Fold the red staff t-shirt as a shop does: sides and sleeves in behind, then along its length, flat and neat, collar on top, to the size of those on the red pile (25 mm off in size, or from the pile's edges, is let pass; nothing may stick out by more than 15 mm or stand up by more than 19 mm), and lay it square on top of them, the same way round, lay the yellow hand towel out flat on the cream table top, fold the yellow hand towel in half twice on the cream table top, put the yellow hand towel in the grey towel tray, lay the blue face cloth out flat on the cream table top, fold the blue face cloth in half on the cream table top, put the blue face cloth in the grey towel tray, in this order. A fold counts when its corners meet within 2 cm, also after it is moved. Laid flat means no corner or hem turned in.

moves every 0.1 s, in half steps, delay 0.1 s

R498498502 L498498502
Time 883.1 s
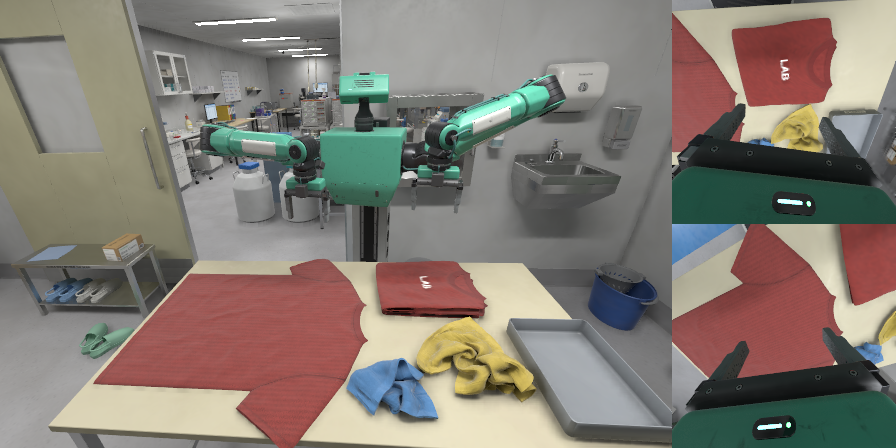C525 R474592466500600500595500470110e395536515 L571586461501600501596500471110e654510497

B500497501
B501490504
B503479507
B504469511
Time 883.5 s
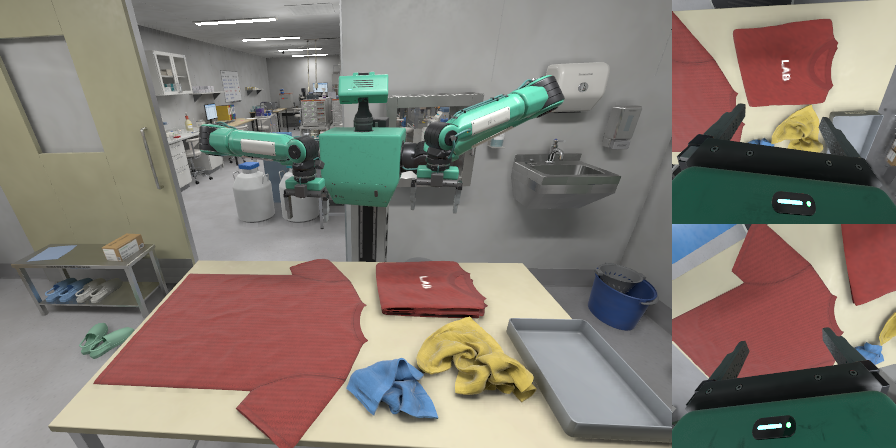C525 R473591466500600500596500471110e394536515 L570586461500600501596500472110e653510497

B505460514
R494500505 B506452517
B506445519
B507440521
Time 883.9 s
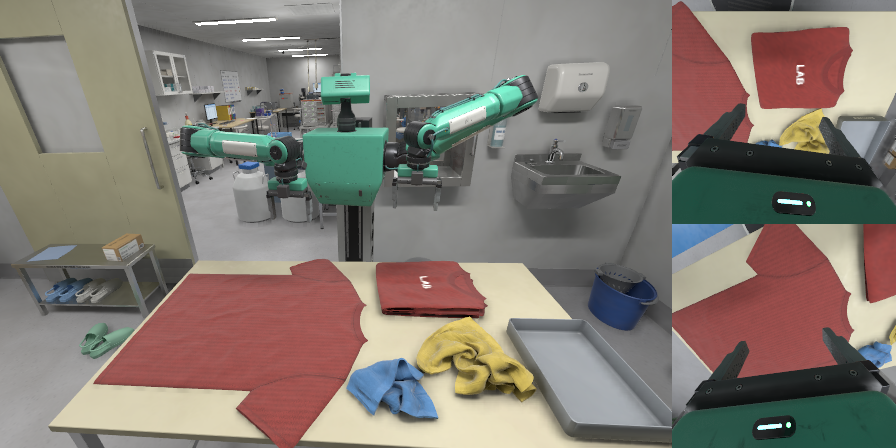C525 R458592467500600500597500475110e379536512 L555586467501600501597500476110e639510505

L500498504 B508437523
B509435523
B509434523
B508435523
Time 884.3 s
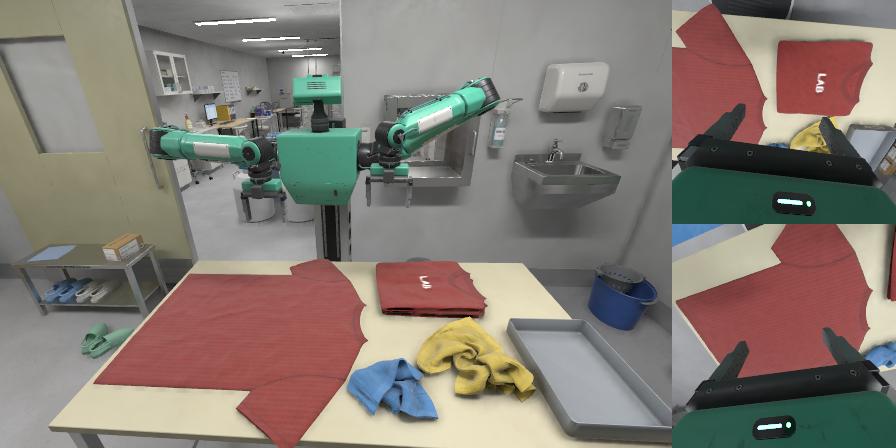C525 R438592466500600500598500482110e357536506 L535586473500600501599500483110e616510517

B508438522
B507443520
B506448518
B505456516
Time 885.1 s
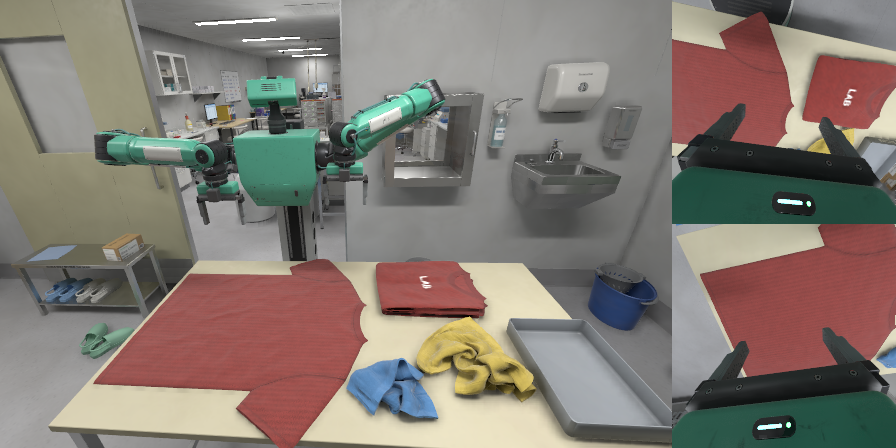C525 R408592463501600500600499492110e322536494 L504586480501600501600499493110e579510533

hold
hold
hold
hold
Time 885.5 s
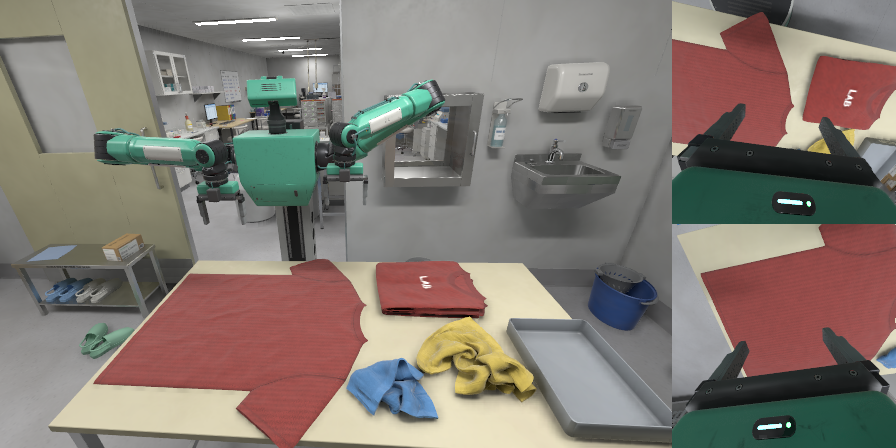C525 R409592463500600500600500492110e321536493 L505586480500600501600500493110e577510534

hold
hold
hold
hold
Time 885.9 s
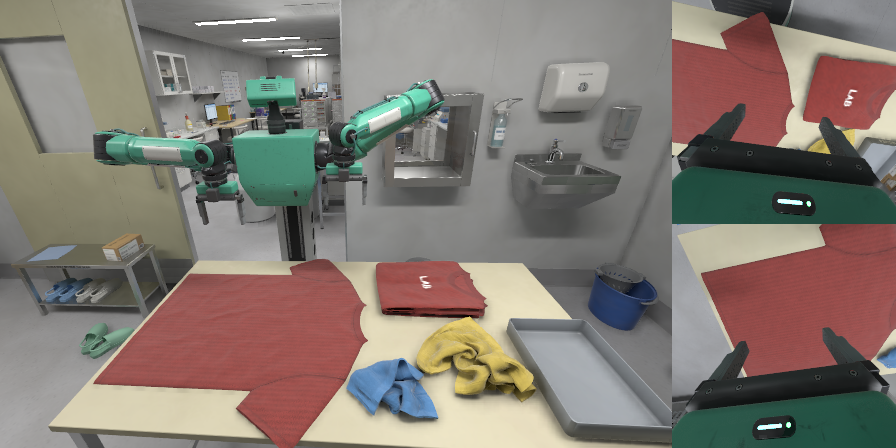C525 R408592463500600500600500492110e321536493 L504586480500600501600500493110e577510534

E493500
E476500
E459500
E457500
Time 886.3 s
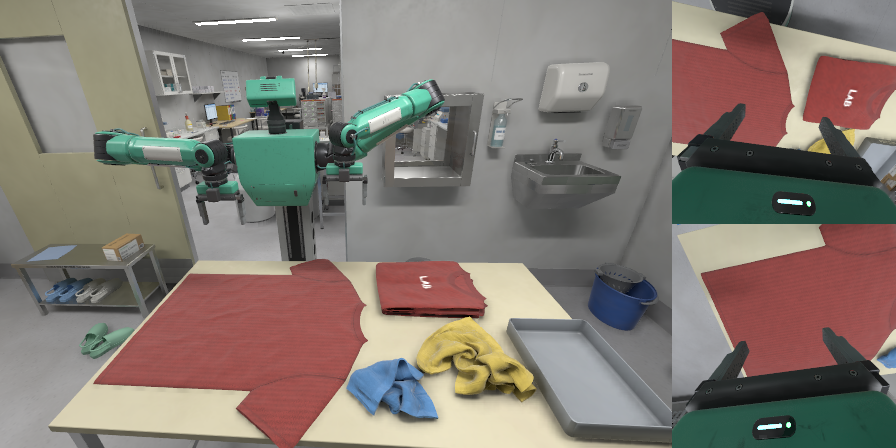C525 R409592463500600500600500492110e321536493 L504586480500600501600500493110e577510534

hold
hold
hold
hold
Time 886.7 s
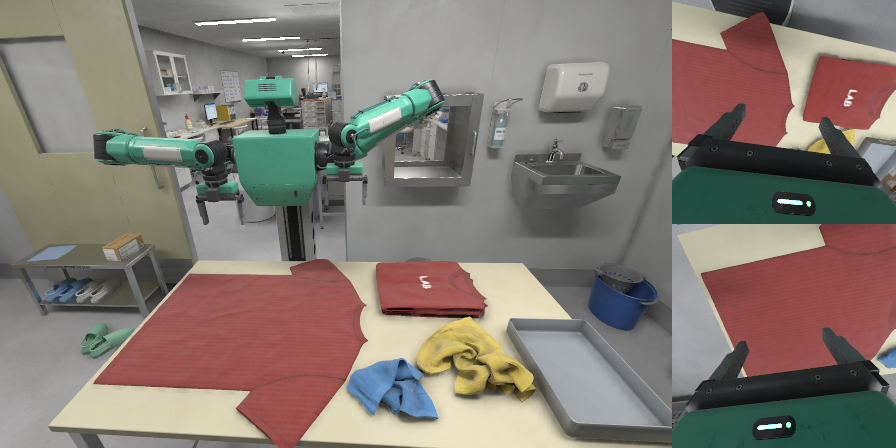C525 R409592463500600500600500492110e321536493 L504586480500600501600500493110e577510534

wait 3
R498496502 L498496502
R498486502e502490498 L498486502e498486496
R498470502e502472498 L498470502e498470496
R498456504e502460500 L498456504e498458496
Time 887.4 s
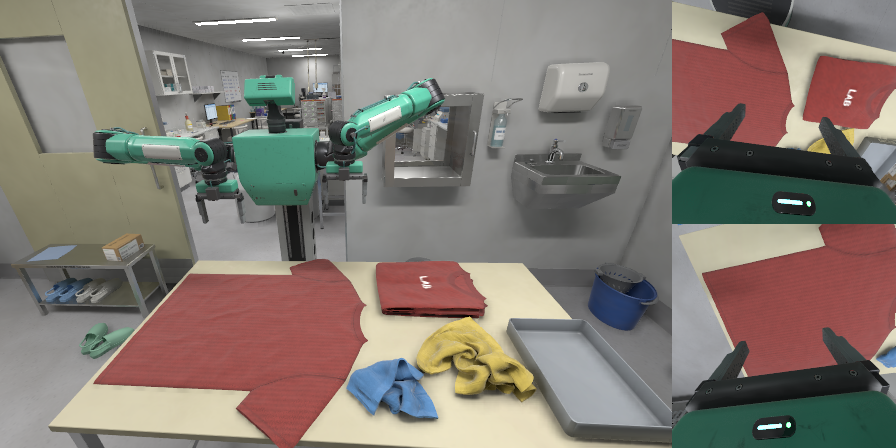C525 R409589463500600500600500492110e321535493 L504584480500600501600500493110e577509534

R498448504e502456500 L498446504e498454500
R498450502e502458500 L500448502e498456498
R500456502e502462498 L500456502e498458496
R500458502e502462498 L498460502e498458494
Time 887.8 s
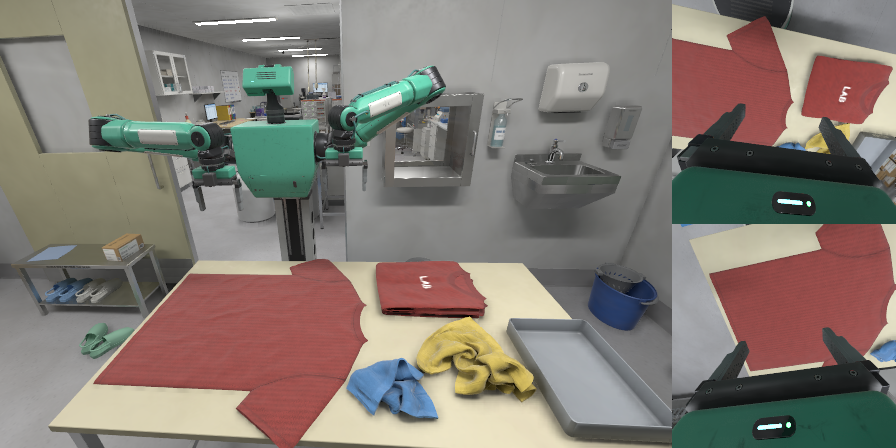C525 R408579463500600500600500492110e321525493 L504573480500600501600500493110e577500534

R498460502e502462498 L498460502e498458494
R498460502e500462498 L498460502e498458494
R498468504e500466498 L498468504e497460492
R498482504e500478498 L498482504e497474492
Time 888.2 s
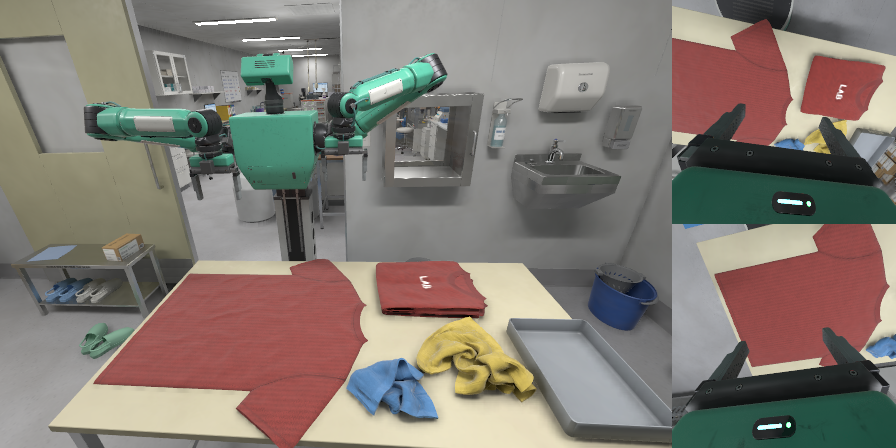C525 R409570463500600500600500492110e321516493 L504565480500600501600500493110e577491534

R498496502
hold
hold
L498496502
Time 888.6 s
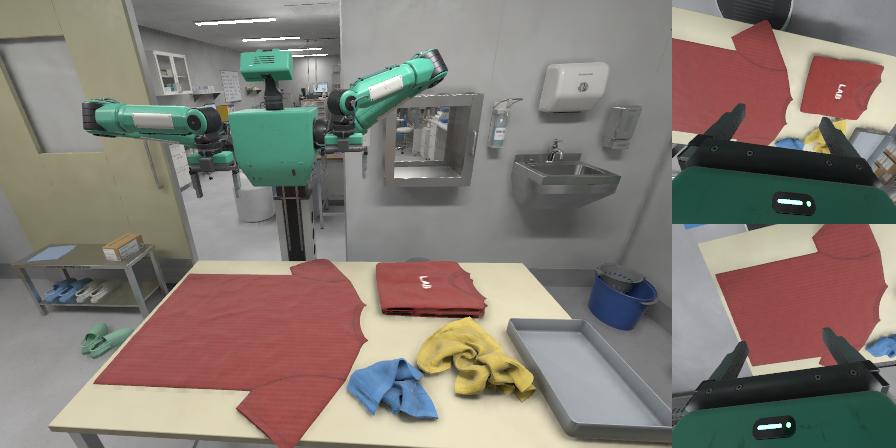C525 R409569463500600500600500492110e321514493 L504564480500600501600500493110e577488534

hold
L500498502
L506500502
L516504501
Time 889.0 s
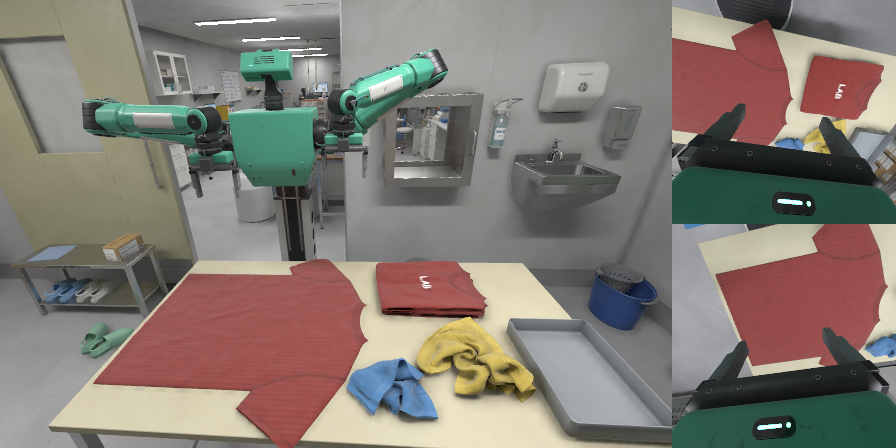C525 R409569463500600500600500492110e321513493 L505564480500600501600500493110e577488534

L528510502e513510513
L538514503498498498500e515514519
L546520505e520522523
L550528505500500498500e526530524
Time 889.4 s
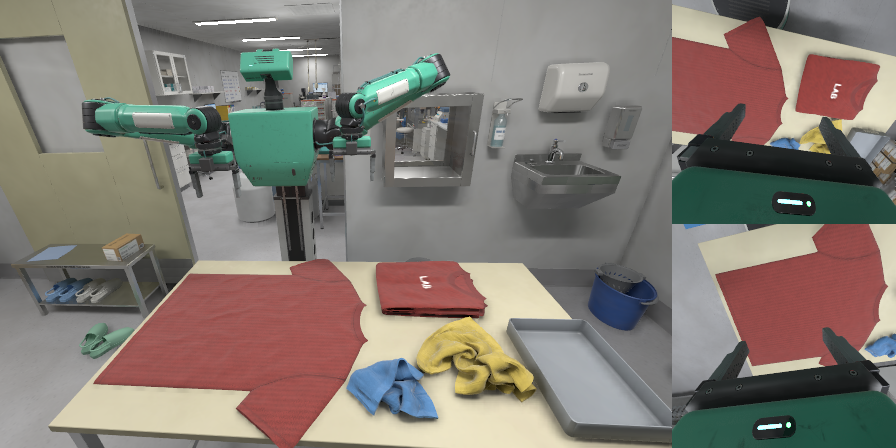C525 R409569463500600500600500492110e321513493 L512566480501600500600499494110e581491537

L557534508e528538526
L559542512500502498500e530544530
L559550516500504498500e530552530
L555558520502506498500e532560530
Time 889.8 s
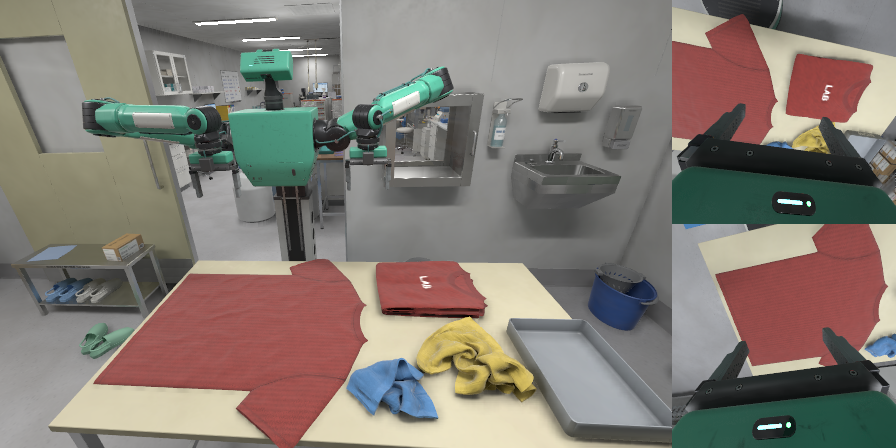C525 R409569463500600500600500492110e321513493 L526577482501600500600499492110e590503546

L548566525504508500500e530566526
L540576529506512502500
L528582530506516502500e523580517
L514588533506520502500e521588513
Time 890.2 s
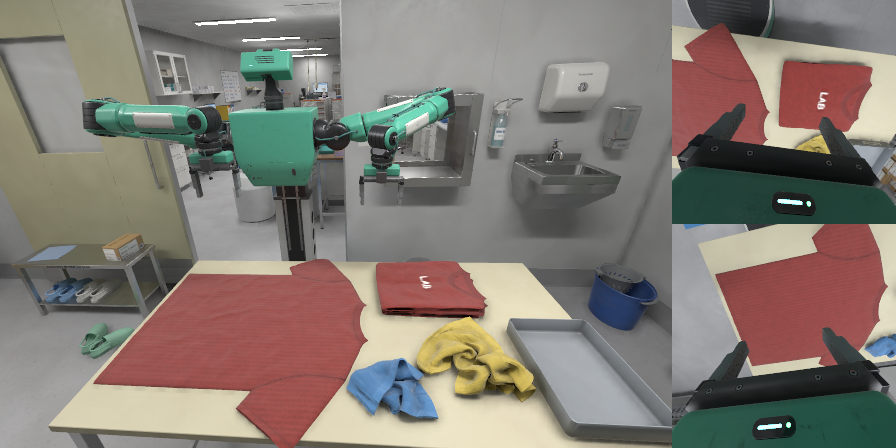C525 R409569463500600500600500492110e321513493 L534591486500600504599501485110e595516551

L498588534506524504500e516594507
L482590535506528506500e510600497
L466592534506532506500
L452588533504536506500e497616480
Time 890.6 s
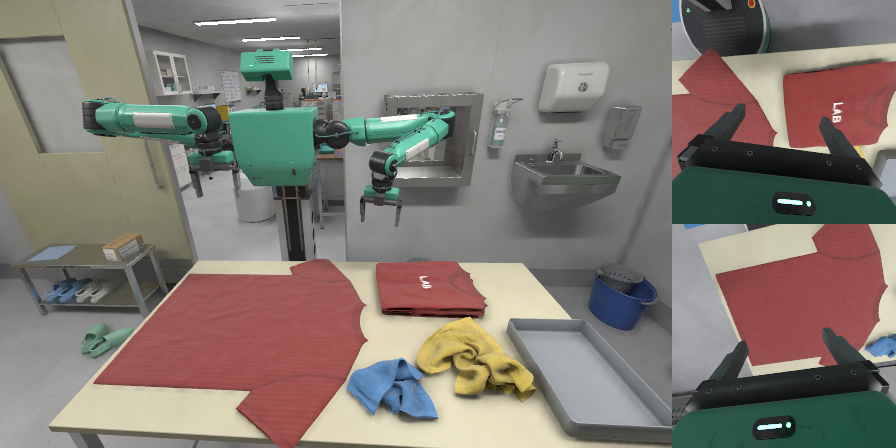C525 R409569463500600500600500492110e321513493 L533612493497600509594505466110e598535553

L440582530502540506500e490606473
L428572527500542506500e481602461
L420568527500546506500e475598454
L418560526498548506500e468586448
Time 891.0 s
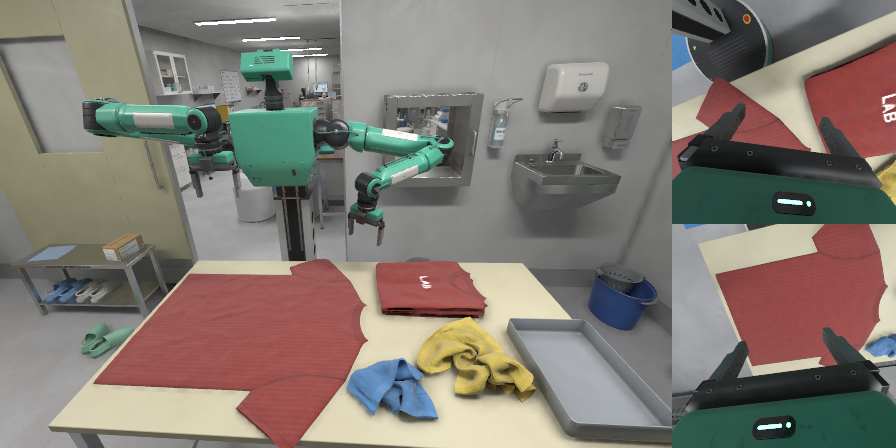C525 R409569463500600500600500492110e321514493 L519630499496599512578511439110e597559548

L415550524498548506500e466576444
L417540524496548504500e462566440
L423534523494548502500e460556441
L427528523492546503500e458548441
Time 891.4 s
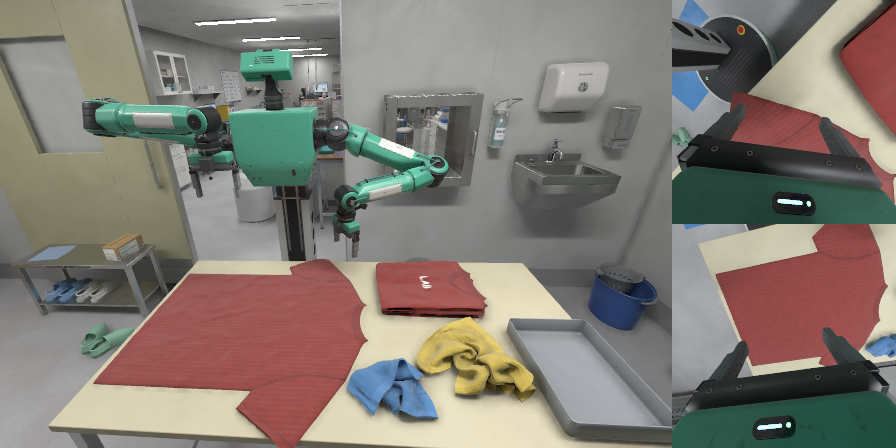C525 R409569463500600500600500492110e321513493 L499642504497599511546511412110e587579532

L433520520492544503500e460538443
L441516520492542501500e460530445
L449512517492538501500e463524450
L457510517492534501500e463518456
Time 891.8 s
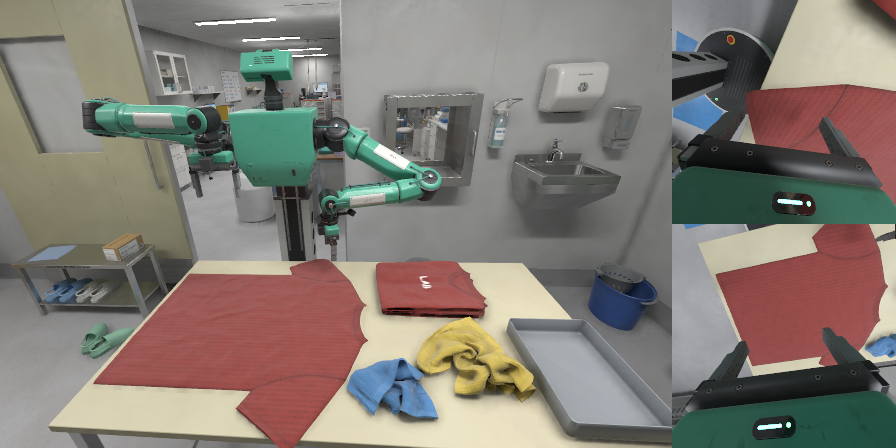C525 R409569463500600500600500492110e321513493 L486646508499600505515506401110e578586520

L465506514494528498500e469514462
L471504512494524498500e474510466
L479504509496518500500e478504473
L486502507496514500500e487502483
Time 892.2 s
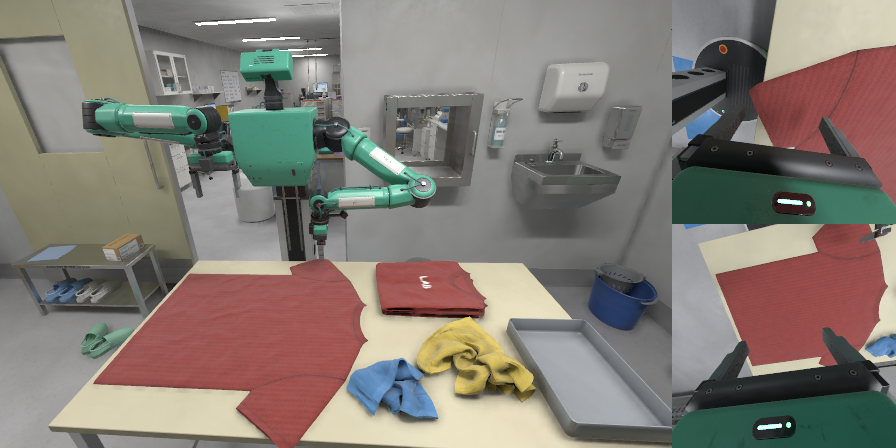C525 R408569463500600500600500492110e321513493 L480647511500600501496501400110e572588513

L492500505
L496498504500502500500
L498498502
hold
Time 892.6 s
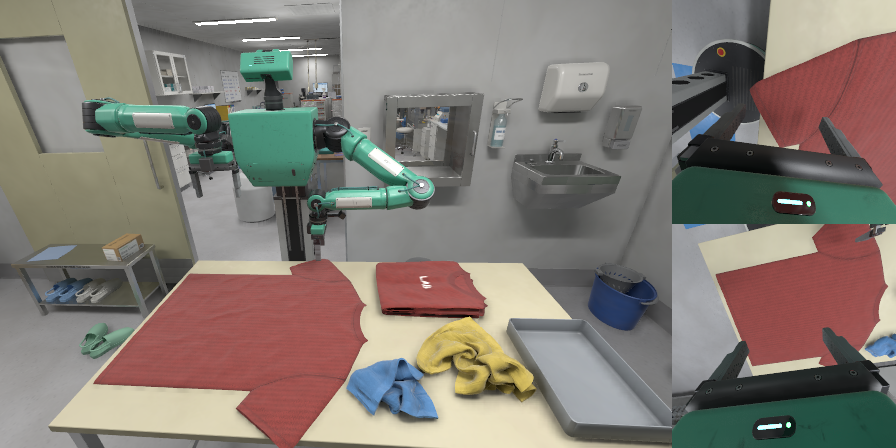C525 R408569463500600500600500492110e321513493 L479648511500600500493500400110e571589512

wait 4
L498498504
hold
hold
R492504507500502500500
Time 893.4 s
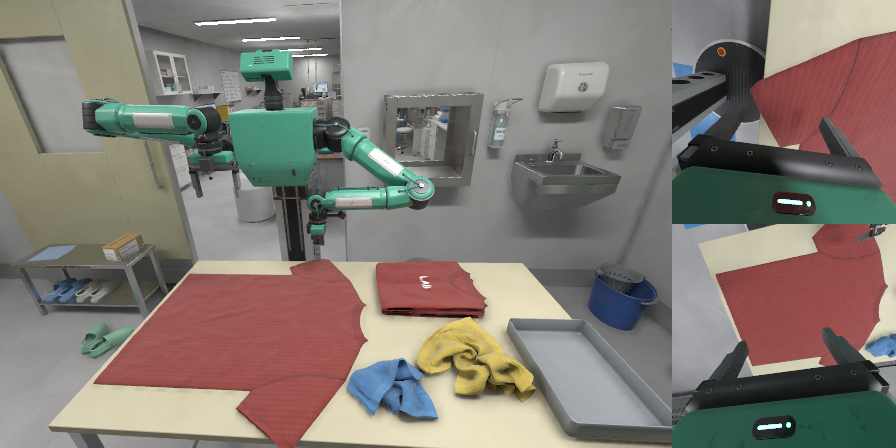C525 R408569463500600500600500492110e321514493 L479647511500600500493500400110e571589512

R485512511500506500495 L500498502500500500492
R473524518500514500500
R461534523500520500491 L498498502498500500490
R450544529500526500500 L498500504
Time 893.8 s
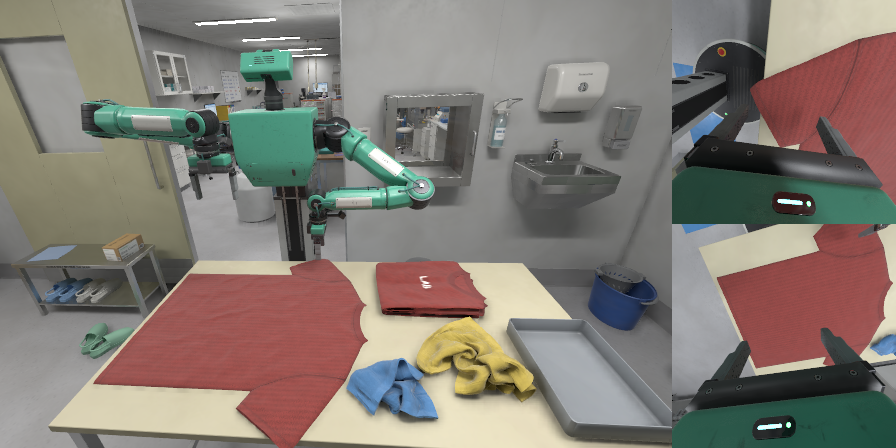C525 R405572465500600500599500487105e318515495 L479647511500600500493500400102e571589512

R444550534500528500493 L498500504500500498491
R442556536500530500500
R442556536500532500494e450526539 L500500502500502500490
R444554534500532500500e453524541
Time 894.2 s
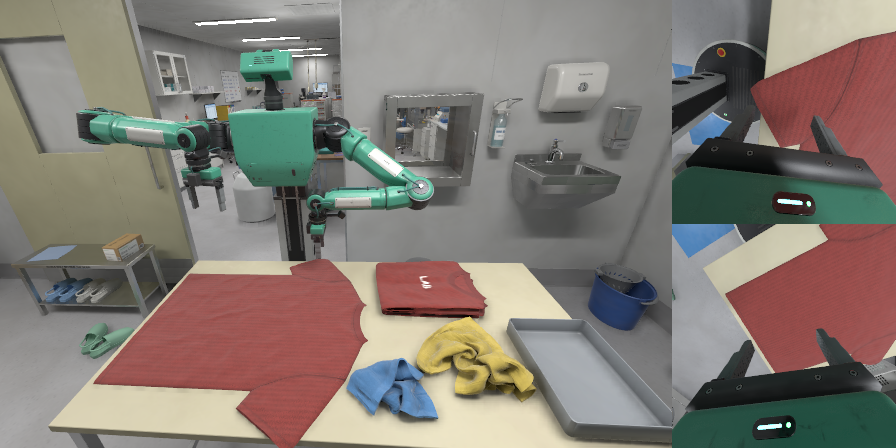C525 R394584471500600500594500466093e307521502 L479648511500600500493500400084e571589512

R446554534500532500494e453530543 L500500502500500500490
R448554534500534500500e457534543 L500500502
R450552529500534500494e465532540 L500500502500500500491
R454552529500532500500e467528540 L500502502
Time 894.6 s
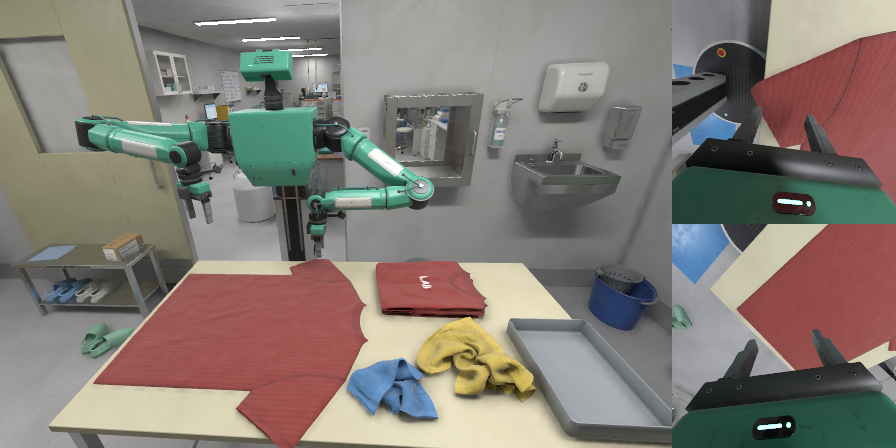C525 R382596478501600500583500444081e296527512 L479648512500600500492500400064e571589512

R456550529500532500494 L500502502498500500490
R458548527500532502500
R460548525500532502494 L500500504500500500490
R463548522500532500500
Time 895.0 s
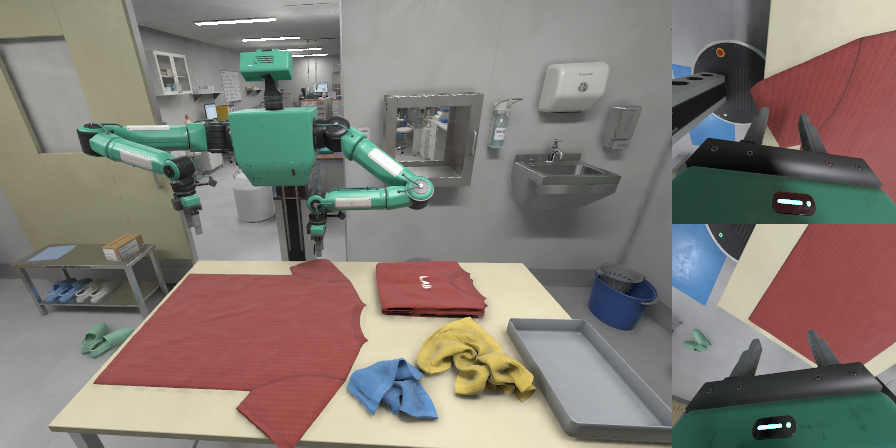C525 R370609485500600500564500423063e288535523 L479648512500600499492499400035e571589512

R463548522500534500494 L502502502
R467546522500532500500 L500502502
R469546522500532500494 L500502502
R471544520498532500500 L500502502
